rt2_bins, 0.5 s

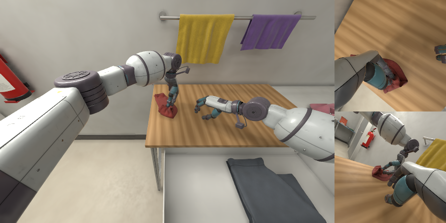R 721 -188 220, 32 35 -88, 59 66 47, 30, tips 21 33 153, 30 83 155, 6 84 154. L 812 -15 206, -68 27 -68, -63 26 73, 0, tips 15 -53 151, 29 -65 155, 6 -69 156. Base. Head 0 42. Camera 236 0 673, 74 0 -67, 0 -100 0

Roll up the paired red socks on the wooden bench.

0 128 128 128 128 128 128 189 128 128 128 128 128 128 128 128 128 134 125 123 128 127 130 255 128 128 128 128 128 128 128 128 128 128 128 128 128 128
